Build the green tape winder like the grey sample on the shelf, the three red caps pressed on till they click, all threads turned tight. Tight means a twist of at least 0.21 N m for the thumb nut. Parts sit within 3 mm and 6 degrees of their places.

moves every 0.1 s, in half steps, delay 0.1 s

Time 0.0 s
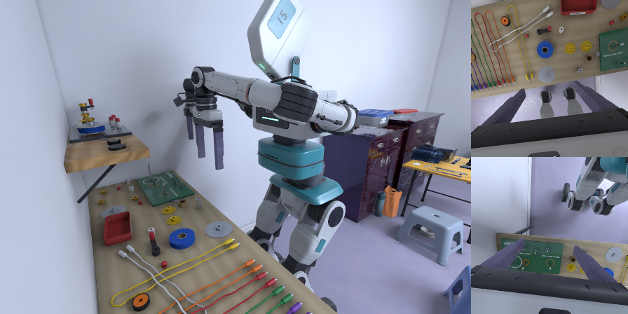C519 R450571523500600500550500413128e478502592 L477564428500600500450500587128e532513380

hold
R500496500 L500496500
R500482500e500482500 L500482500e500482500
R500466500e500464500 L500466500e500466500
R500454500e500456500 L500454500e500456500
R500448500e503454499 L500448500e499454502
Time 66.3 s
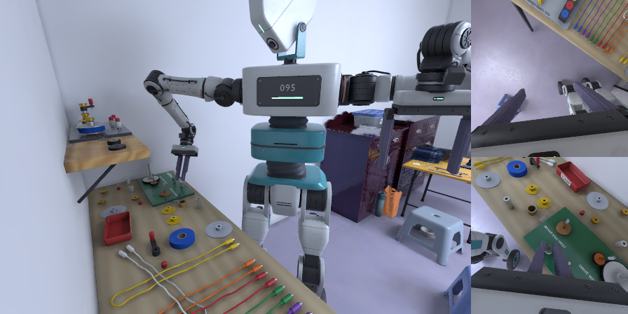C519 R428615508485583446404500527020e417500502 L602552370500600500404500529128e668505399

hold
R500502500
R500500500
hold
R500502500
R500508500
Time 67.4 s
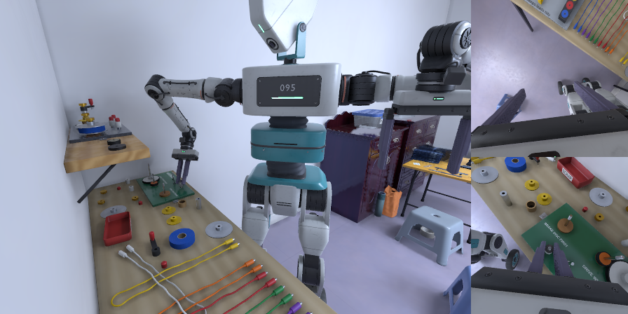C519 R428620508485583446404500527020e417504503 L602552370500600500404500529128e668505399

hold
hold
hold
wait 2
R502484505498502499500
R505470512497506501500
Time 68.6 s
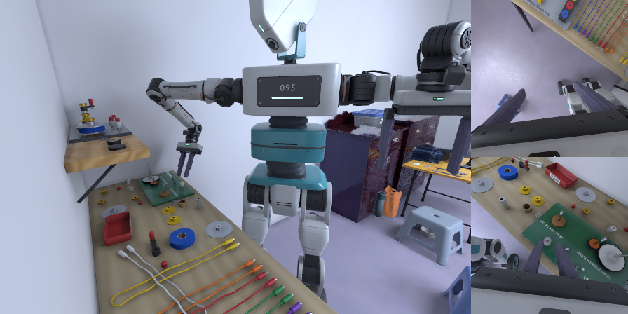C519 R429613517475580445409500542033e418509505 L602552370500600500404500529128e668505399

R426498525498536499500
R409502511503534499500
R401504500506532497500
R398506492507528495500
R401508487508526493500
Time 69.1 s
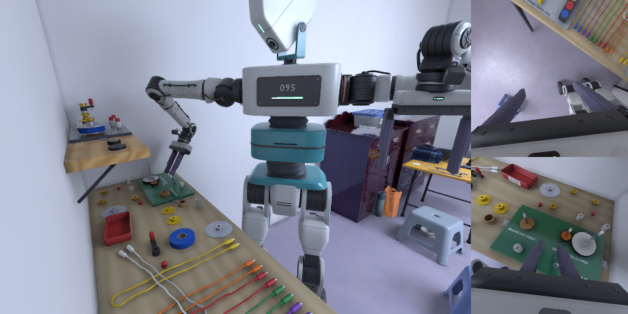C519 R405613522459580458429500570038e417501502 L602552370500600500404500529128e668505399

R403508483509522491500
R403510479508520488500
R405512475509518487500
R407514474511516488500
R418516475510514489500
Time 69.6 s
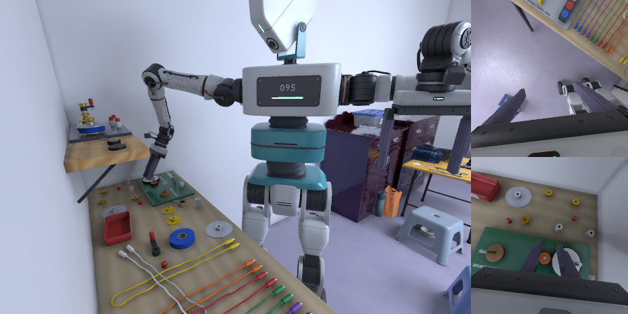C519 R380615517460587471442501582038e418493499 L602552370500600500404500529128e668505399

R431518480507512490500
R453518487504510493500
R472516492503506495500
hold
R498502499
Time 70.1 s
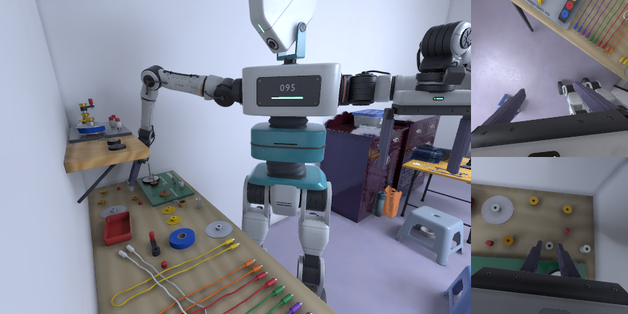C519 R364620512465592480451501587038e417495498 L602552370500600500404500529128e668505399

hold
hold
R496516495
R490530493
R491530495
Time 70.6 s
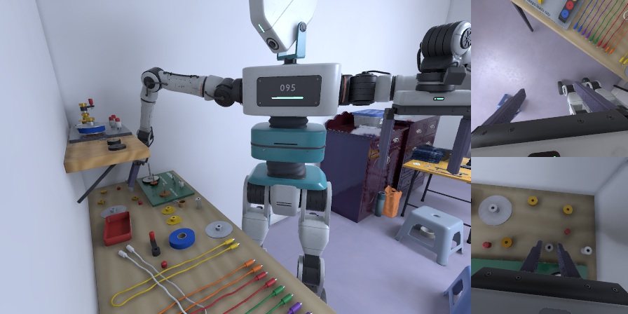C519 R363623511465591480451500587038e417498499 L602552370500600500404500529128e668505399

R495522497
R498512499
hold
hold
R500500500502500501475
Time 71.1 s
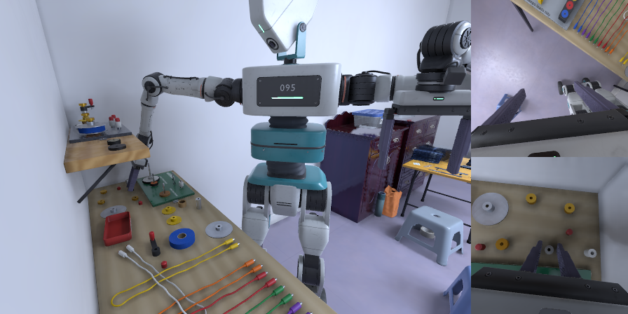C519 R362626511465591480451500587038e417501500 L602552370500600500404500529128e668505399

hold
hold
hold
hold
hold
hold
R500500500500500500490
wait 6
R503484499499502502500
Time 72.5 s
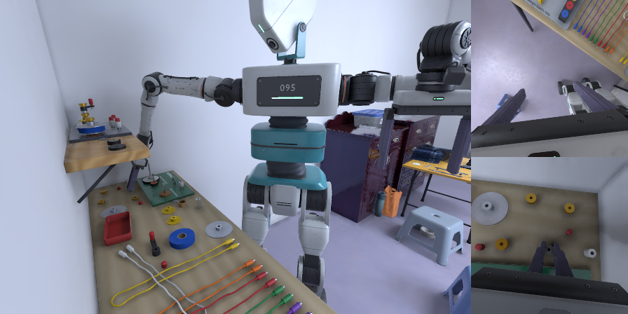C519 R362626511465591480451500587020e417501500 L602552370500600500404500529128e668505399

R510472498
R531470496497504501500
R555476495496508503500
R575478494499510502500
R590476492500512500500
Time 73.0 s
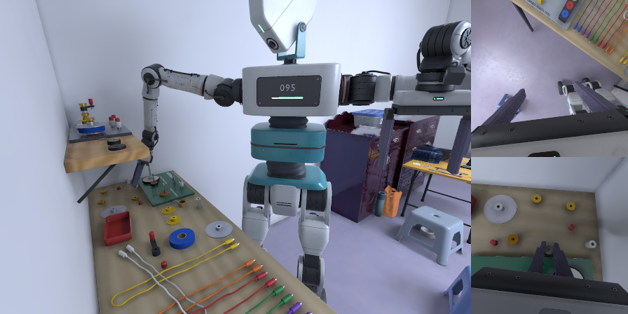C519 R373619510461590481456500590020e418490497 L602552370500600500404500529128e668505399

R594470497500514500500
R593466503500512500500
R592464509499512497500
R590464517500512496500
R585468526500512496500
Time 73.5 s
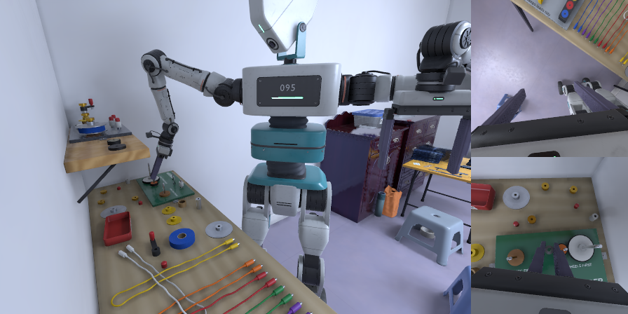C519 R396611511460591486467500594020e421480494 L602552370500600500404500529128e668505399

R581476531499510497500e500496491
R567494532501510498500
R548514529501508498500
R527526518
R512526508
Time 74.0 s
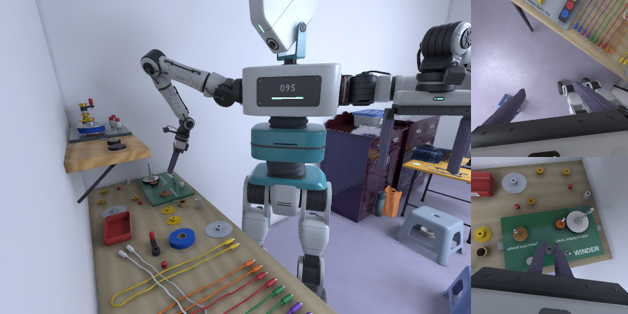C519 R414609519460591490475500597020e421481494 L602552370500600500404500529128e668505399

R504516502
hold
hold
hold
R499504502
R499508502
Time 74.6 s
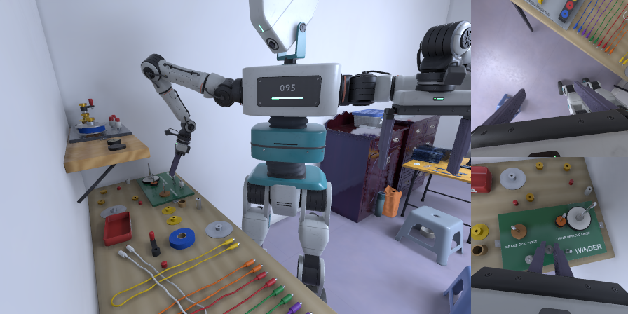C519 R415612519461591490475500597020e419485496 L602552370500600500404500529128e668505399

R500510500
R500510500
R499514502
R500516500
R500518500
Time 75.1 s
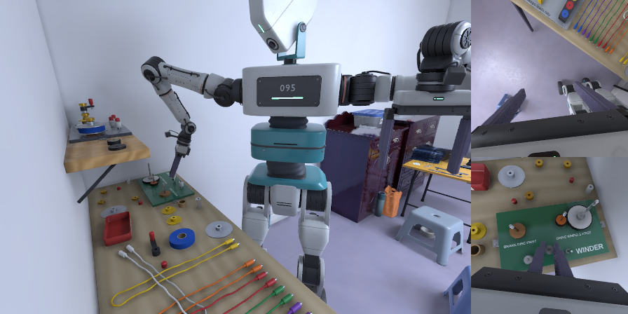C519 R415615520461591490475500597020e419488497 L602552370500600500404500529128e668505399

R500516500
R500510500
hold
hold
hold
R500508500
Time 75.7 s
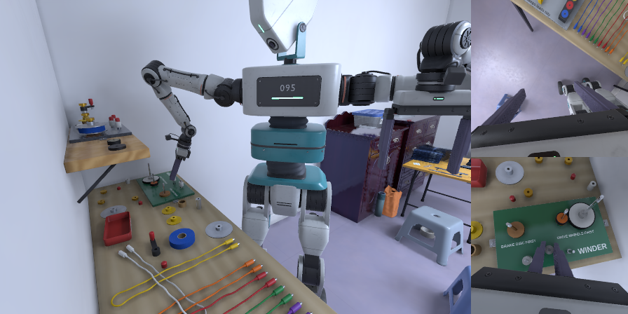C519 R415618520461591490475500597020e418490498 L602552370500600500404500529128e668505399

R500516500
R500516500
R502512501500502500513
R500506500
R500502500500500500500
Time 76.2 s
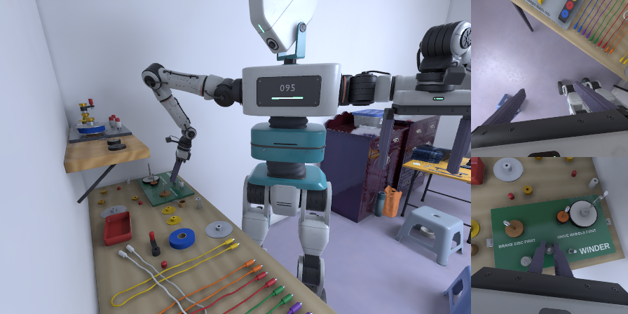C519 R415621520461591490475500597020e418493499 L602552370500600500404500529128e668505399

hold
R500500500
hold
hold
R500482500
R497462501500500500505
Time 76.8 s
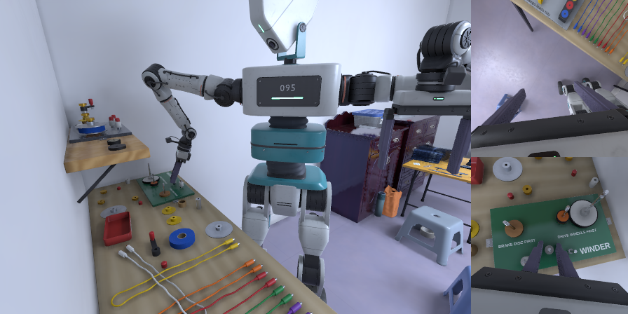C519 R415621520461591490475500597033e418493499 L602552370500600500404500529128e668505399

R488444510499504502500
R475436518498508504500
R453448530498514508500
R432468539499518511500
R415488542499522511500
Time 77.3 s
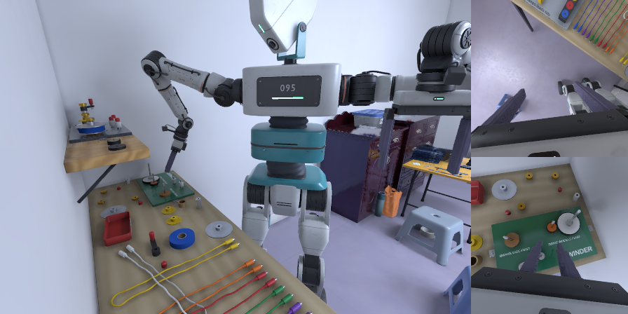C519 R407607525456589493483500599038e420482495 L602552370500600500404500529128e668505399

R405498541499524511500
R401506534499522511500
R400510532501522512500
R400514523501524512500
R400518515502524513500
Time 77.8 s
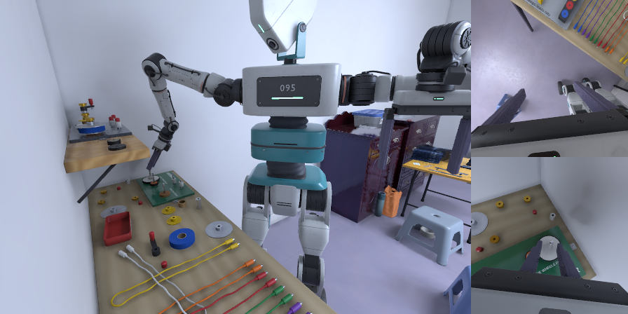C519 R381607535447585502505500600038e420484497 L602552370500600500404500529128e668505399

R399522508503522515500
R402526501503520515500
R415532494503518515500
R435536491504514513500
R461534493503510508500
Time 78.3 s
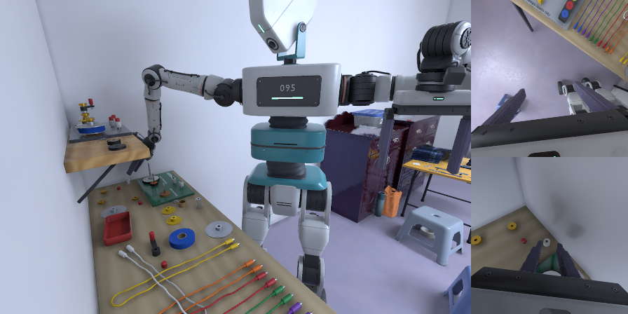C519 R353615535437576516525500597038e417496499 L602552370500600500404500529128e668505399

R483528498502506505500
R494516499
hold
hold
hold
R489512503
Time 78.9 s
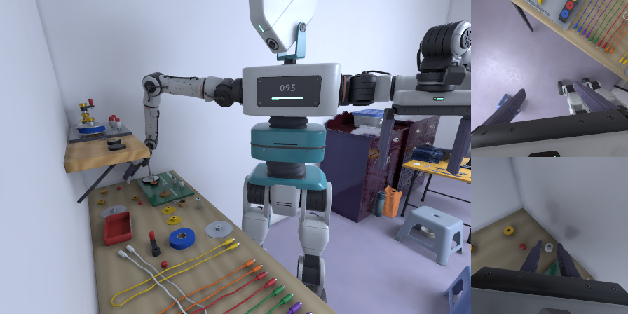C519 R351619534436574518527500596038e417501500 L602552370500600500404500529128e668505399

R480524508
R484530505
R493526501
R500514500
hold
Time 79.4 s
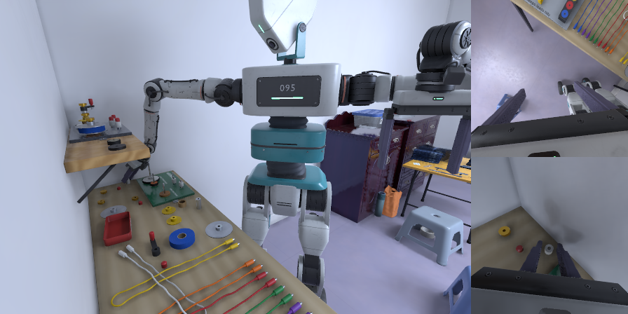C519 R348625536436574518527500596038e417508502 L602552370500600500404500529128e668505399

R500500500
R500500500500500500475
hold
hold
hold
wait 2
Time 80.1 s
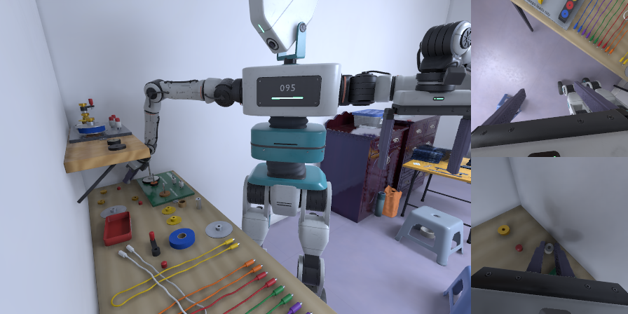C519 R348625536436574518527500596020e417508502 L602552370500600500404500529128e668505399

hold
hold
R502484496500500500490
R507466490500504500500
R525464477499514497500
R546472463498524495500
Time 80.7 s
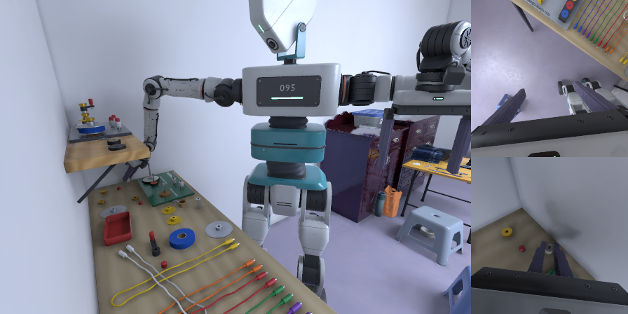C519 R351620533437575521532500595020e417501500 L602552370500600500404500529128e668505399

R563480461498532495500
R572486465498534495500
R575490478497536496500
R573488490499538497500e501474455
R572482501499538497500
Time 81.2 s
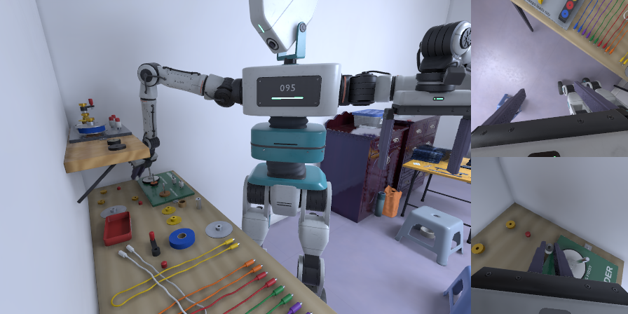C519 R368616525448577536557500582020e417491491 L602552370500600500404500529128e668505399

R573478507500538500500
R573474515500538500500
R575470521500538500500
R577468526502538501500
R579468530504536500500
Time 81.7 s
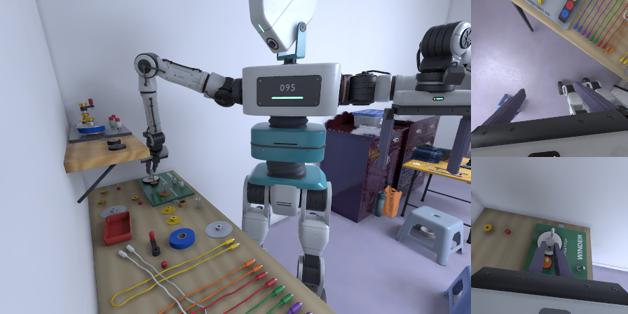C519 R388609529464577552582501557020e419483482 L602552370500600500404500529128e668505399

R583474532504536500500
R584482530504536502500
R572502522504530500500
R553522514504520500500
R532532508503512499500
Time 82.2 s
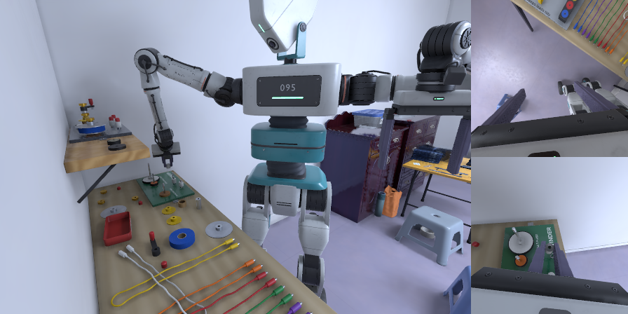C519 R409605536481575564596500529020e420480480 L602552370500600500404500529128e668505399

R514530503500506500500
R504518502
hold
hold
hold
R499504497
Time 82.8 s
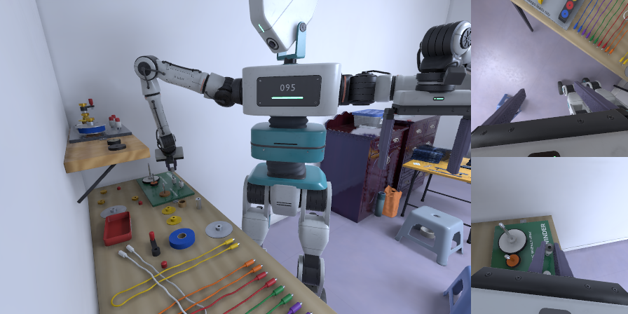C519 R412610537483575565597500525020e418486483 L602552370500600500404500529128e668505399

R499510497
R500512500
R500512500
R500512500
R500516500
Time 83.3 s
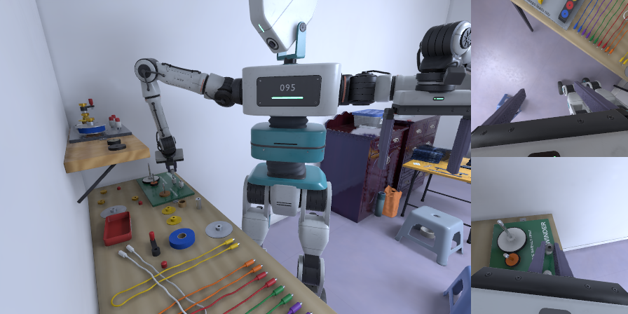C519 R412613536483574565597500525020e417488485 L602552370500600500404500529128e668505399

R500518500
R500518500
R500512500
hold
hold
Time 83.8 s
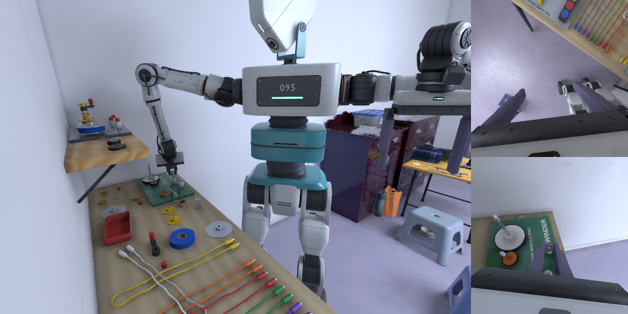C519 R412617536483575565597500525020e416492487 L602552370500600500404500529128e668505399

hold
R500508500
R500514500
R500516500
R501512498500500500513
R500506500
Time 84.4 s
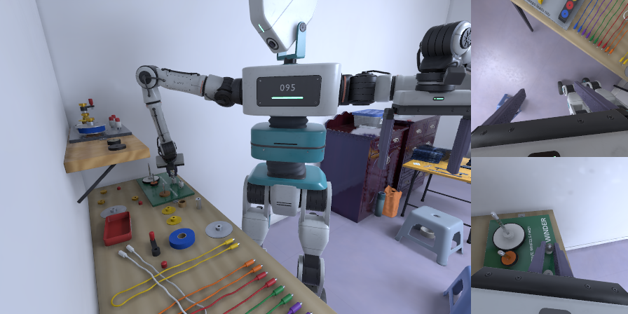C519 R412620536484575565597500525020e416495489 L602552370500600500404500529128e668505399

R500502500
hold
hold
hold
R502482496
R503464490500500500507
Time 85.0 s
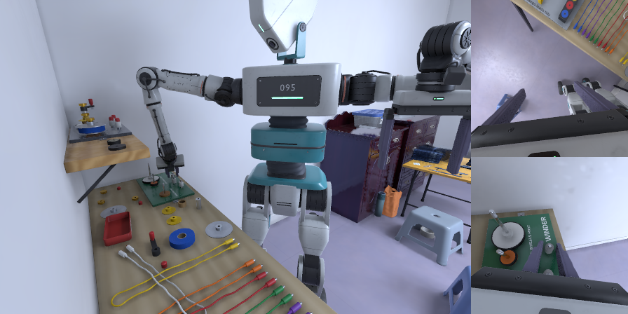C519 R412620536484575565597500525033e416494488 L602552370500600500404500529128e668505399

R514458469498498499500
R529464448496496498500
R542482427494494499500e507478479
R551498414494492499500e500502496
R556508410493492496500e495518509
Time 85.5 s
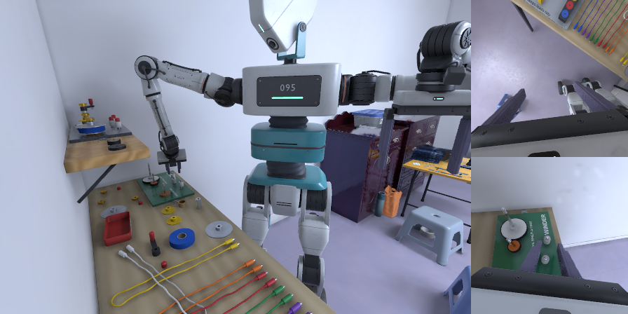C519 R418611525482577562596500528040e418486483 L602552370500600500404500529128e668505399

R558516411491494495500
R560520411488494496500
R560520410487494495500
R559520409487494495500
R559522409485494494500
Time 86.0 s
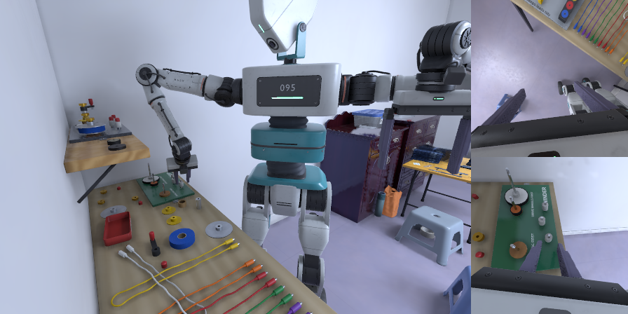C519 R434615500481582553594500534040e415496489 L602552370500600500404500529128e668505399

R558520411483494493500
R557516408483494493500e536656573
R558514406483494493500
R561514403481492493500
R560512405481492493500
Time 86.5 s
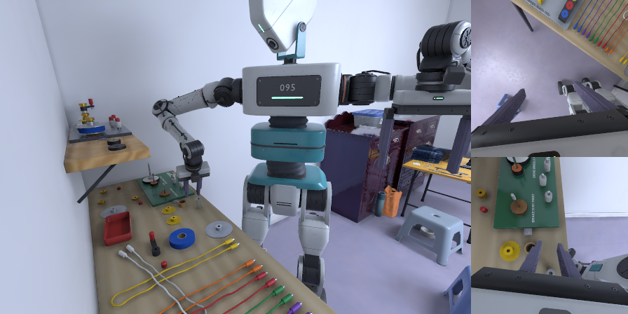C519 R452620472484591538592500540040e424540506 L602552370500600500404500529128e668505399

R559508404480494490500
R559504404479494489500e521562450
R559502404478494491500e516548443
R560498403477494488500e513536439
R561496405478496486500e515530445
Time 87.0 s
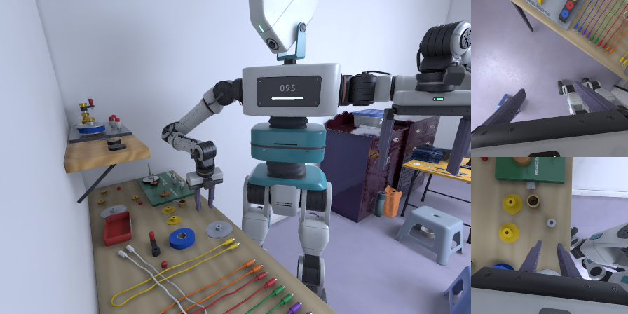C519 R468621445490598519589500546040e431558492 L602552370500600500404500529128e668505399

R554496413477496488500
R549498424479496489500
R534506448484498492500
R520512470491498495500
R509510487495498497500
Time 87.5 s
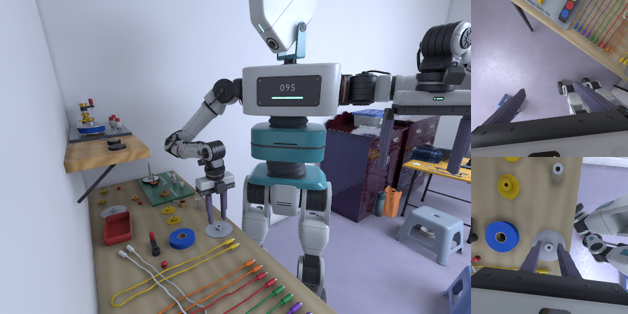C519 R480621427499600502587500549040e436564484 L602552370500600500404500529128e668505399

hold
hold
hold
R497512501
R496522503
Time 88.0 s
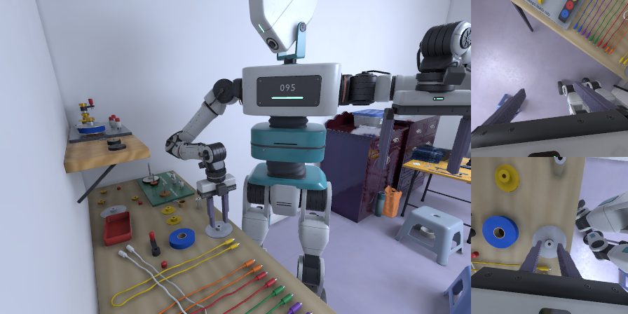C519 R481623425500600500587500549040e436565484 L602552370500600500404500529128e668505399

R496522503
R499518502
R500510500
hold
hold
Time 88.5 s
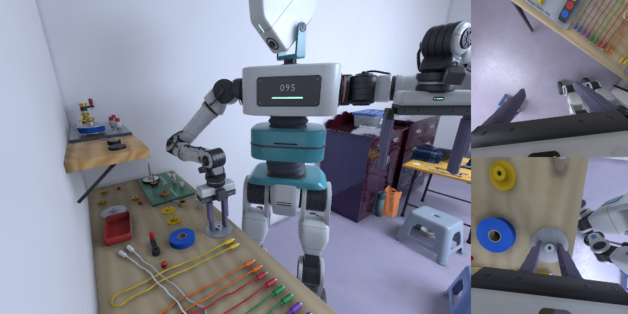C519 R480627425500600500587500549040e437565486 L602552370500600500404500529128e668505399

R500500500500502500475
hold
R500500500
hold
hold
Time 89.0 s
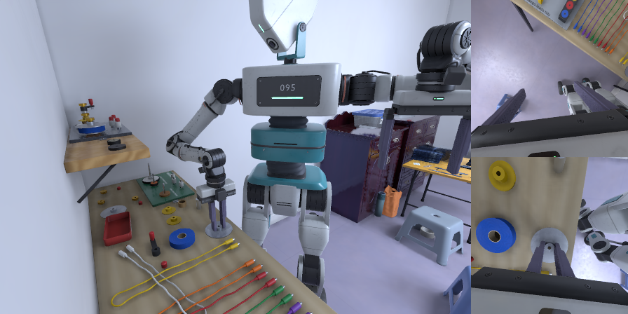C519 R480627425500600500587500549024e437565486 L602552370500600500404500529128e668505399

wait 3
R497486501500504500500
R492472503500510500500
R479472510500520500500
R469480516500528500500
R464488522503534499500
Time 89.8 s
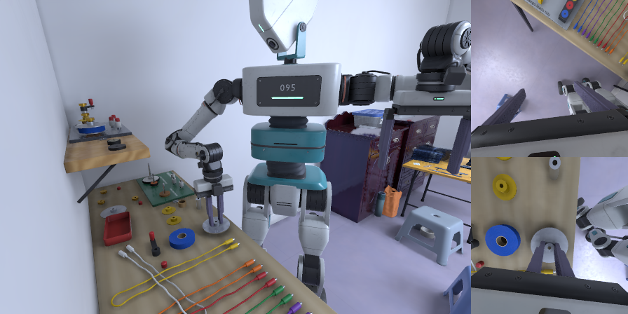C519 R476622427500600500593500536024e434562489 L602552370500600500404500529128e668505399

R461490523503536499500
R461492523502536501500
R463494524502538501500
R462496525500538500500
R462496525500536500500
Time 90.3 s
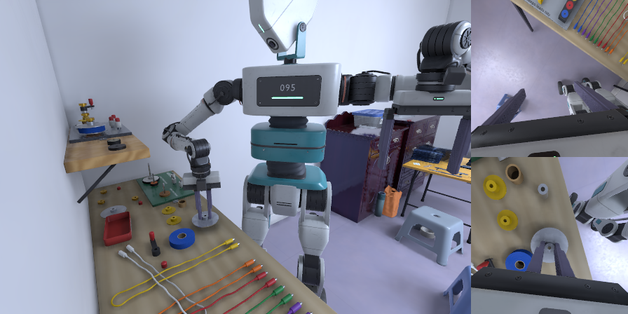C519 R467620433500600501600500504024e431556497 L602552370500600500404500529128e668505399

R464494526501536503500
R464494526502536501500
R464494526500536500500e490460537
R466494527500538500500
R467494528502538501500
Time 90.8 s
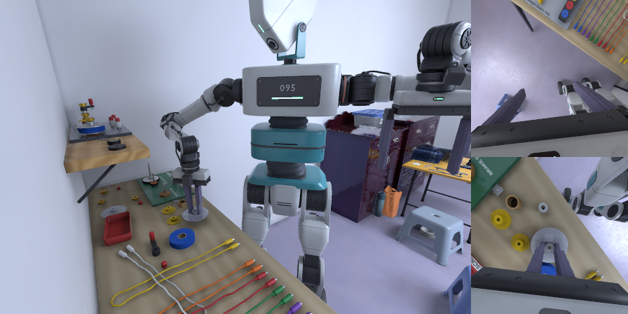C519 R456619441501600501594500466024e426543509 L602552370500600500404500529128e668505399

R466494527502536501500
R466492530500536500500
R466492530500536500500
R467492528502536501500
R466492530501536503500
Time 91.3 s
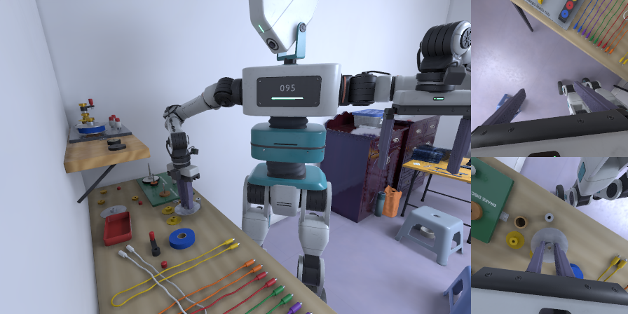C519 R448617448502600501579499438024e428537518 L602552370500600500404500529128e668505399

R468492531501538503500
R468490531502538501500
R468490531500536500500e546522537
R470490532499536502500e558536537
R472490533501536503500e552532529
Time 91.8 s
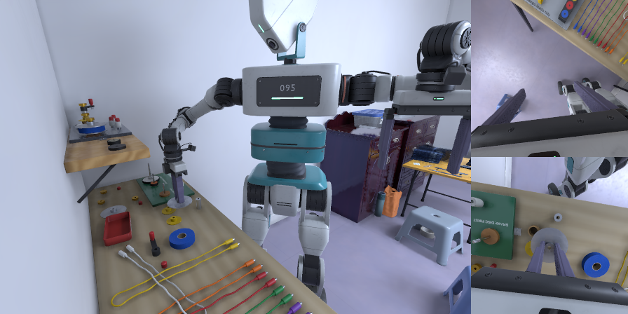C519 R438614457501600500549500413024e443544532 L602552370500600500404500529128e668505399

R473490531502536501500e538518522
R471490530500536500500e530508520
R470490532500536500500
R474488534502538501500
R474488534502538501500
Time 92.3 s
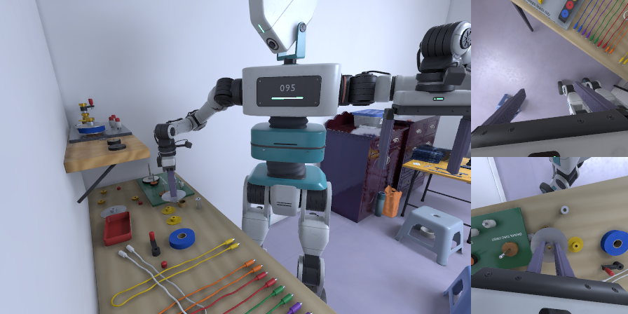C519 R430611466501600500516500401024e452547537 L602552370500600500404500529128e668505399

R474488534502536501500
R474488534499536502500
R474490534499536502500
R474490534500536500500
R475488535502538501500
